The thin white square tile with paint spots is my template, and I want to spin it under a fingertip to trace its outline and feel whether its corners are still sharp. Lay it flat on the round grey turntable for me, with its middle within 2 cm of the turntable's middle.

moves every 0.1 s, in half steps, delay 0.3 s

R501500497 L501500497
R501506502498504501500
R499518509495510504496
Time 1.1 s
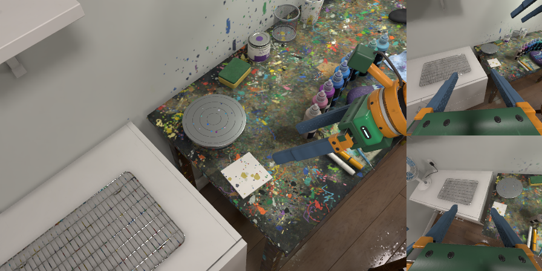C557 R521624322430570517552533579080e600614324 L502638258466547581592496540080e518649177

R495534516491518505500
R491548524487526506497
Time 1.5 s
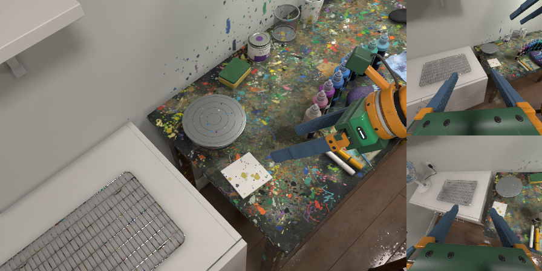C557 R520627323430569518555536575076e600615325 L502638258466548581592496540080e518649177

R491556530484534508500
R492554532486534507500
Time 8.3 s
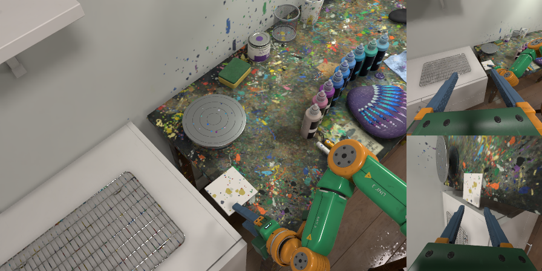C557 R502708323450561561539579452047e555653327 L502638258466548581592496540080e517648177

R480528522
R474536530
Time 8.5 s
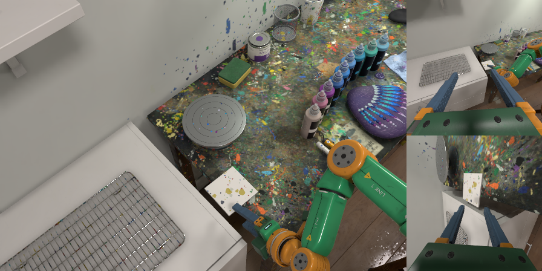C557 R502708323450561561539579452047e555653327 L502638258466548581592496540080e517648177

R473534532
R477530531
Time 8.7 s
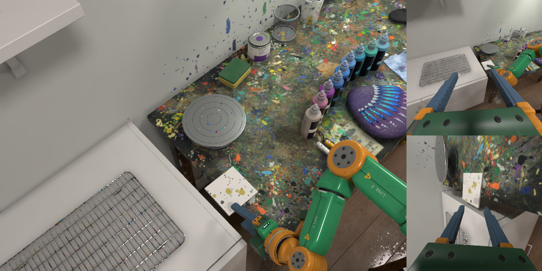C557 R500710324450561561539579452047e555653327 L502638258466548581592496540080e517648177

R481526525
R485520518
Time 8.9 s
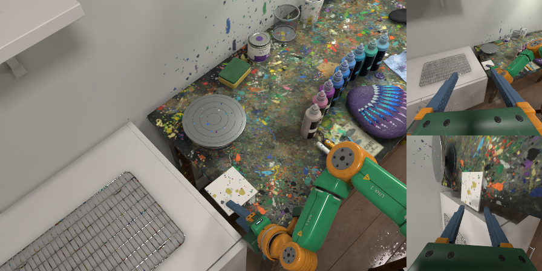C557 R497714328451561562539579452047e555654327 L502638258466548581591496540080e517648177

R489512512
R494500506
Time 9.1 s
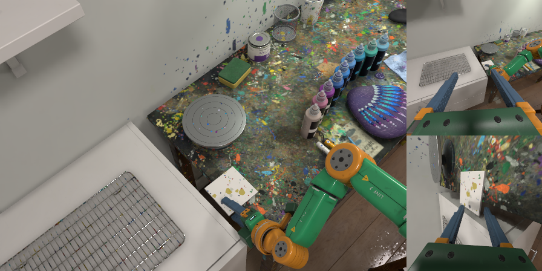C557 R495717331451561562539579452047e555654327 L502638258466548581591496540080e517648177

R499490503500500500487
R502478499
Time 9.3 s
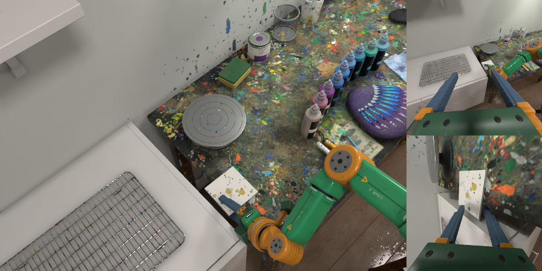C557 R493719333451561562539579452047e554655326 L502638258466548581592496540080e517648177

R501470497500500500481
R498462501
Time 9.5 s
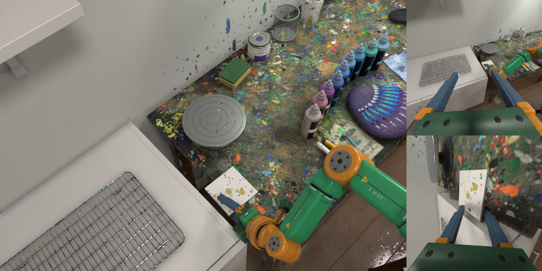C557 R492719334450562561539579452047e554655326 L502638258466548581592496540080e517648177

R496456506500500500491
R495458510
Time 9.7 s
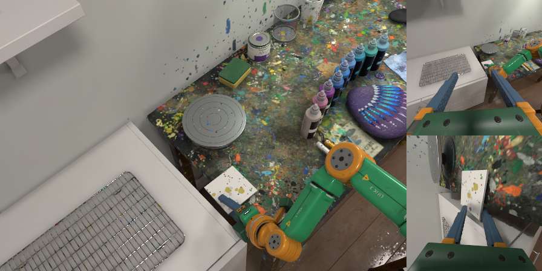C557 R492716334451562561539579452024e555654327 L502638258466548581592496540080e517648177

R492464509
R494480506
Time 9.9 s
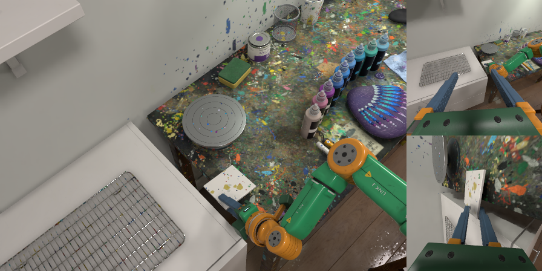C557 R492712334451562561539579452014e555652328 L502638258466548581592496540080e517648177

R499492503
hold
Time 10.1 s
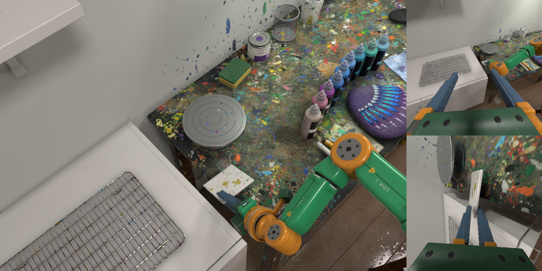C557 R491708335451562561539578452013e556650329 L502638258466548581592496540080e517648177

R501498497501500502487
hold
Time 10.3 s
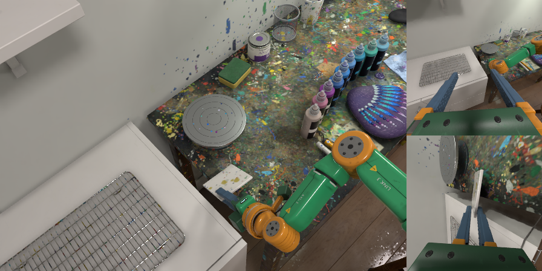C557 R491707336451562561539578452013e556649329 L502638258466548581592496540080e517648177

hold
hold
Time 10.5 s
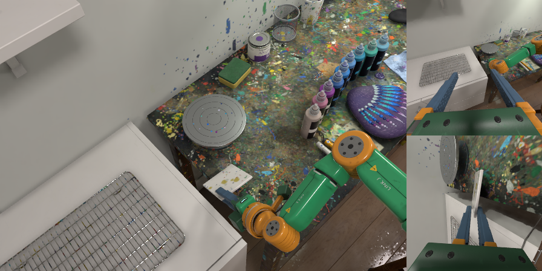C557 R490706336451562561539579452013e557649329 L502638258466548581592496540080e517648177

R503502497499500498500
hold
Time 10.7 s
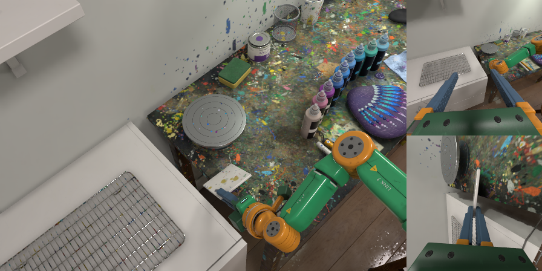C557 R490706336450561561538579453005e557649329 L502638258466548581592496540080e517648177

hold
R505480502
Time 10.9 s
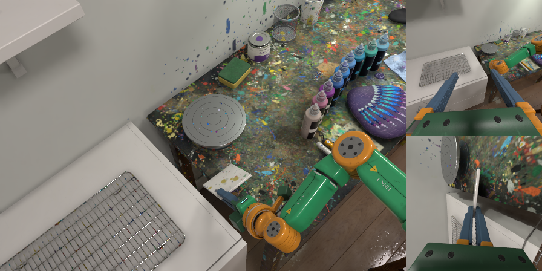C557 R490706336450561562538579453005e557649329 L502638258466548581592496540080e517648177

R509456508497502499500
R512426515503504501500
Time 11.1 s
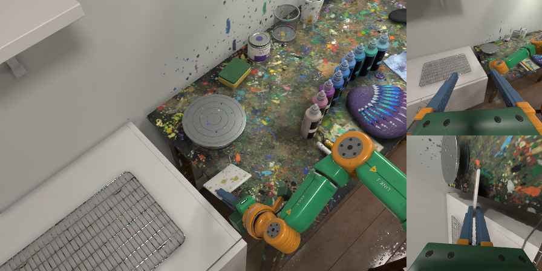C557 R490706336450560562538580453005e556649329 L502638258466548581592496540080e517648177

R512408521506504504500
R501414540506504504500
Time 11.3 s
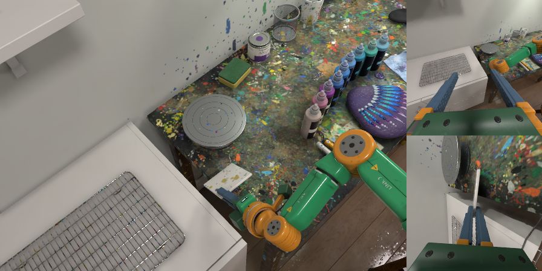C557 R491704337450562561539579452005e557648330 L502638258466548581592496540080e517648177

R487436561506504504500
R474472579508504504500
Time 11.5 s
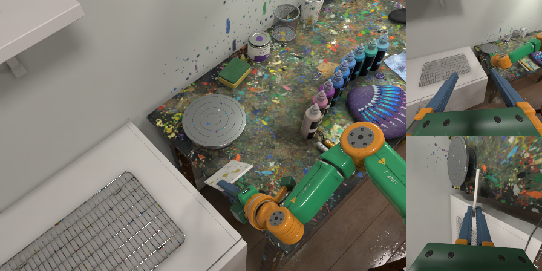C557 R492695338451561562538579452010e559645331 L502638258466548581592496540080e517648177

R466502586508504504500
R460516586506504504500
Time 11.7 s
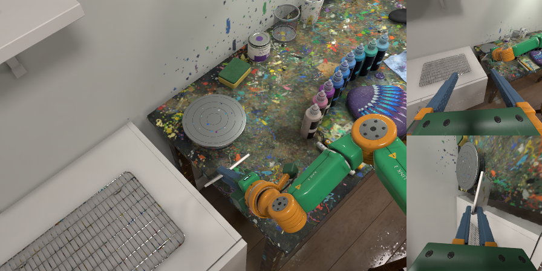C557 R492687343451560563536580453015e563641333 L502638258466547581592496540080e517648177

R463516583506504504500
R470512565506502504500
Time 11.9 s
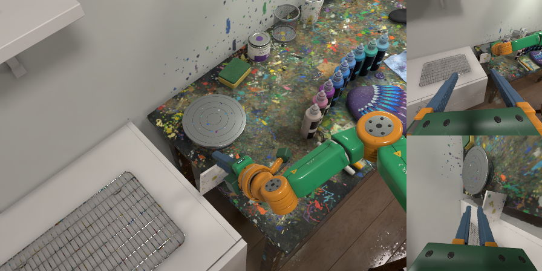C557 R488686352451558565535581454014e564640333 L502638258466548581592496540080e517648177

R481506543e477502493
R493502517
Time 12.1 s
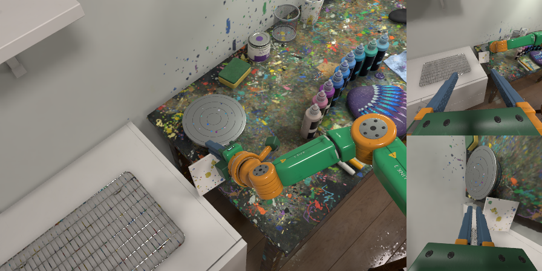C557 R484688362452557567533582454000e562641333 L502638258466548581591496540080e517648177

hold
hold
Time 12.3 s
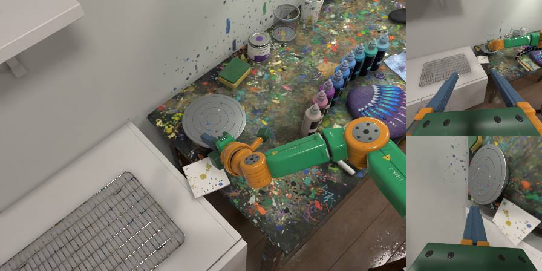C557 R480689368452555568532583455000e560642332 L502638258466548581591496540080e517648177

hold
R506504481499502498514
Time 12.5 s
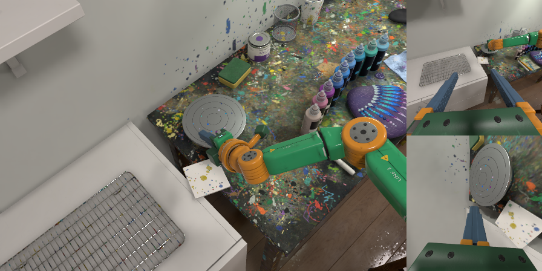C557 R480689370451555568532584455000e558642331 L502638258466548581591496540080e517648177

R510510463497506499524
R516518442495510498500
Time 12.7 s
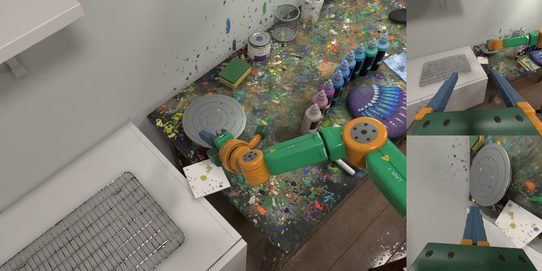C557 R480689370451555568532584456000e559642331 L502638258466548581591496540080e517648177

R521524427494512496515
R521526419494512496500
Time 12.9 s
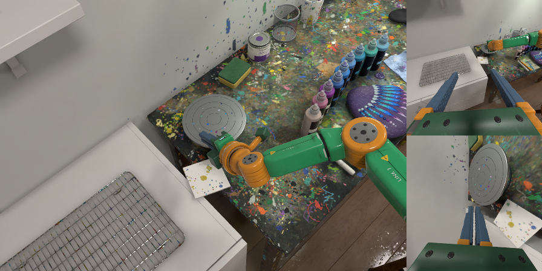C557 R481690367452555568532583455015e558642331 L502638258466548581592496540080e517648177

R521528419492512496506
R520532428495510498500
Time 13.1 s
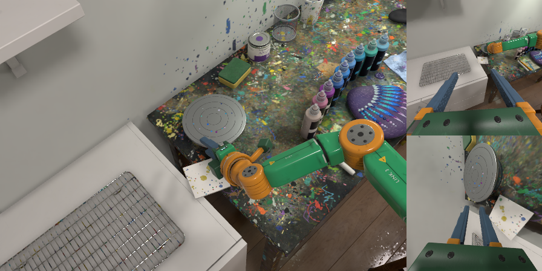C557 R482692363455556569531583453024e557643331 L502638258466548581592496540080e517648177

R518534435497506497500
R514536442
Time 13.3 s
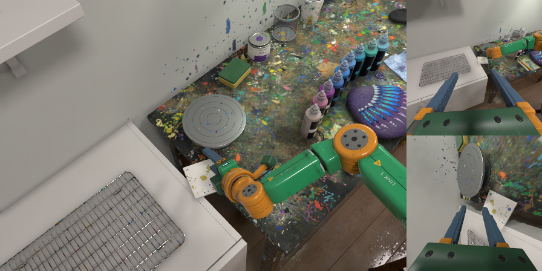C557 R484695353459559570530581449045e555644330 L502638258466548581592496540080e517648177

R512534449
R510528461
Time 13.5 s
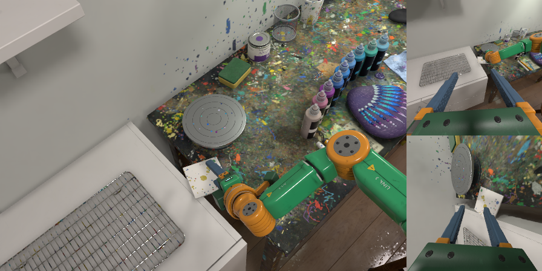C557 R486698345462560570529580447045e553647328 L502638258466548581592496540080e517648177

R509520471
R506510485
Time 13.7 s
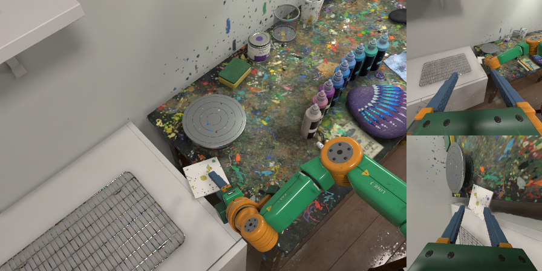C557 R488702340463561570529579446045e550649326 L502638258466548581592496540080e517648177

hold
R501500497
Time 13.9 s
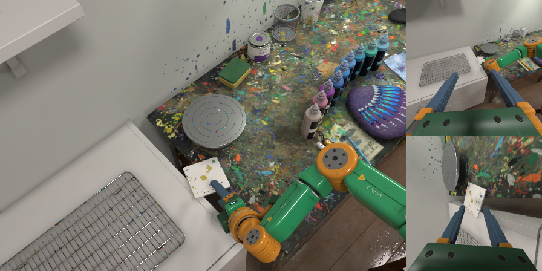C557 R488705336463561570529579446045e549651325 L502638258466548581592496540080e517648177

hold
R500502500
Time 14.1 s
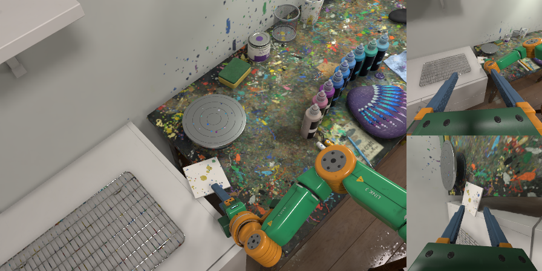C557 R489706335463561570529579446045e548652324 L502638258466548581592496540080e517648177

R491514516
R481528532
R478536539
